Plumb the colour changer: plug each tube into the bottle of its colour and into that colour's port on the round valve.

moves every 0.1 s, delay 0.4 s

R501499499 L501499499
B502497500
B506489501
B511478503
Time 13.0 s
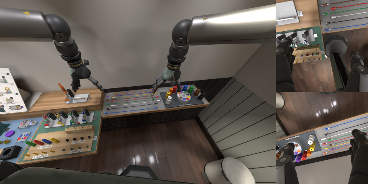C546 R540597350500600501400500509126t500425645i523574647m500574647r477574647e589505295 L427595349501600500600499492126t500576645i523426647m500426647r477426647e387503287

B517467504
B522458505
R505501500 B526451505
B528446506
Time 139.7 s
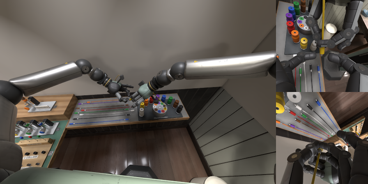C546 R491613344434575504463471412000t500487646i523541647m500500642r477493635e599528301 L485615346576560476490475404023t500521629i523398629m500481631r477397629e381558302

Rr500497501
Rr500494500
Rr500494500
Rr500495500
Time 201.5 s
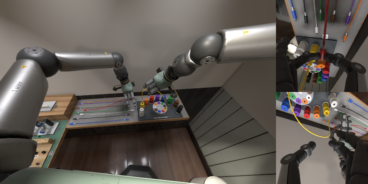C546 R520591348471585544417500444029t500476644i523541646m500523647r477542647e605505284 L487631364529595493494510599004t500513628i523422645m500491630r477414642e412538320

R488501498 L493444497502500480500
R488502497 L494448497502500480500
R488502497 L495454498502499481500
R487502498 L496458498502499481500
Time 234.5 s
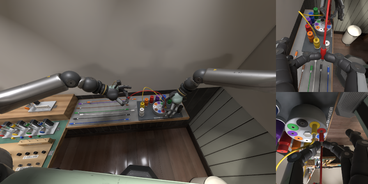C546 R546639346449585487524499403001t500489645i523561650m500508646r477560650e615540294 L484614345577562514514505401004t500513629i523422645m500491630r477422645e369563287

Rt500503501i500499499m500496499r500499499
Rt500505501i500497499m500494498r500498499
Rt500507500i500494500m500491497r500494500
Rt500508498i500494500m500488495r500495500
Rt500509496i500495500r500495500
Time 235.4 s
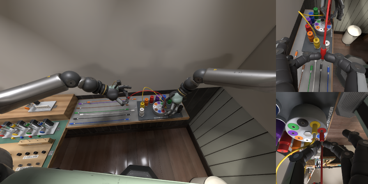C546 R546638346449585487524500403002t500489647i523553649m500509647r477552649e615540294 L484614345577562514514505401004t500513629i523422645m500491630r477422645e369563287

hold
hold
Rt500499500m500499500
Rt500503499i500551483m500493498r500552484
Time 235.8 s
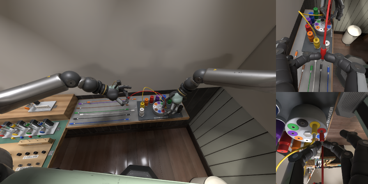C546 R546639346449585487525499403002t500490645i523548648m500509647r477547648e615540294 L484614345577562514514505401004t500513629i523422645m500491630r477422645e369563287

Rt500508497i500549486m500486494r500550486
R500500499t500514493i500532490m500478489r500533489
Rt500518491i500501500m500473485r500500499
Rt500520490m500471483r500498502
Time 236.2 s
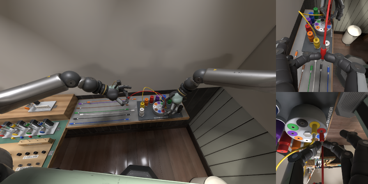C546 R546639346449585486525499403003t500489645i523550648m500510647r477549649e615540294 L484614345577562514514505401004t500513629i523422645m500491630r477422645e369563287

Rt500521489i500493504m500469481r500501500
Ri500493504r500503498
Ri500493504
Ri500494503r500499501
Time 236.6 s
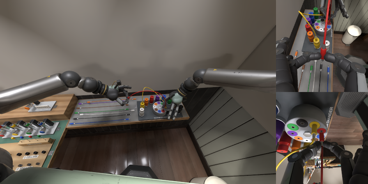C546 R546639346449585487524499403000t500490644i523590639m500508646r477587641e615540294 L484614345577562514514505401004t500513629i523422645m500491630r477422645e369563287

hold
hold
hold
Ri500499500r500503497
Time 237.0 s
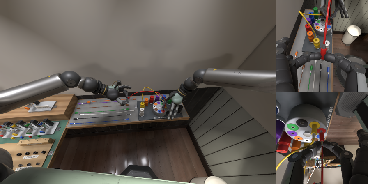C546 R546639346449585486525499403000t500491644i523582643m500508646r477589640e615540294 L484614345577562514514505401004t500513629i523422645m500491630r477422645e369563287

Ri500498500r500499501
Ri500488505r500499500
Ri500487505r500487507
Ri500486504r500487507
Ri500491502r500487506
Ri500492501r500490504
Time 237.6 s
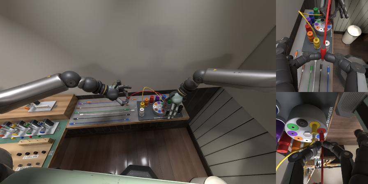C546 R546639346449585486525499403000t500491644i523578645m500508646r477588640e615540294 L484614345577562514514505401004t500513629i523422645m500491630r477422645e369563287

Ri500493501
Ri500493501r500494502
Ri500494500r500494501
hold
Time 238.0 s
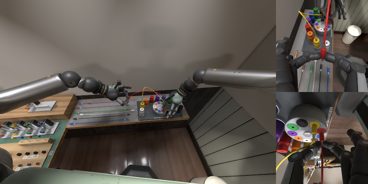C546 R546639346449585486525499403000t500491644i523563650m500508646r477576647e615540294 L484614345577562514514505401004t500513629i523422645m500491630r477422645e369563287

hold
hold
hold
hold
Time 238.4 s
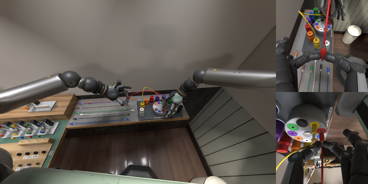C546 R546639346449585486525499403000t500491644i523555650m500508646r477568649e615540294 L484614345577562514514505401004t500513629i523422645m500491630r477422645e369563287

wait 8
R500505499
R500510498
R500514497
R501519497i500495500m500473485r500494501
R502521498m500475486
R503522498t500516492i500495499r500494501
R503519497i500496499m500474487r500495500
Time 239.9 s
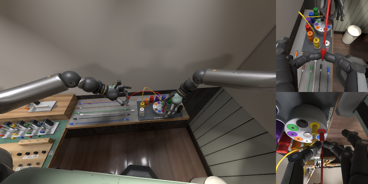C546 R546640347448585487525500403000t500491644i523553650m500508646r477565650e615541294 L484614345577562514514505401004t500513629i523422645m500491630r477422645e369563288

Ri500496499r500495500
R503512497i500496499r500496500
R502507497i500496499m500483494r500495500
R501503497
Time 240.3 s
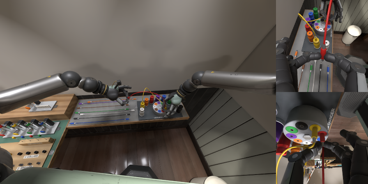C546 R546642348448584487525501403000t500492643i523548650m500510645r477560650e614543296 L484615346577562514514505401004t500513629i523422645m500491630r477422645e370563289

R501500497
R501500497i500496499r500496499
hold
Ri500496499r500496499
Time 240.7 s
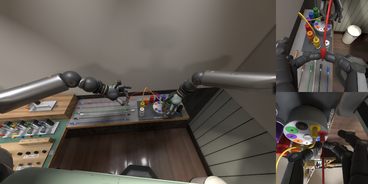C546 R546642347448585487525500403000t500492643i523543649m500510645r477554650e614542295 L484615346577562514514505401004t500513629i523422645m500491630r477422645e370563289

Rr500496499
Rr500495499
Rt500505497i500503499m500495498r500499498
Rt500492498m500505499r500498498
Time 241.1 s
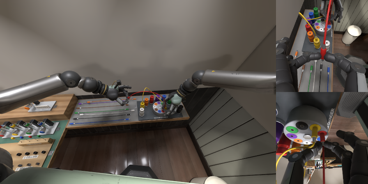C546 R545641346449585487525500403000t500492643i523540648m500510646r477549650e614542294 L484614345577562514514505401004t500513629i523422645m500491630r477422645e369563287

Ri500503500r500498498
Rt500493497m500505499r500497499
Rt500492497m500507500
Rt500488501m500509501
Rt500491504m500507502
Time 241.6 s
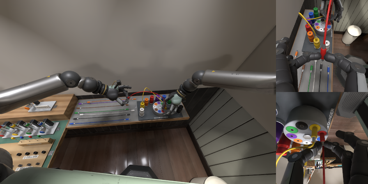C546 R545641346449585487525500403003t500490643i523540646m500511646r477544648e614542294 L484614345577562514514505401004t500513629i523422645m500491630r477422645e369563287

hold
hold
Rt500499502
hold
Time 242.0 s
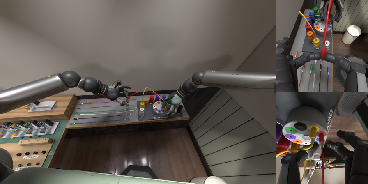C546 R546642346449585487524499403019t500482640i523541647m500519645r477542647e614542294 L484614345577562514514505401004t500513629i523422645m500491630r477422645e369563287

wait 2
R505489500
R510476502
R516465503499502501500
R522458504499504501500
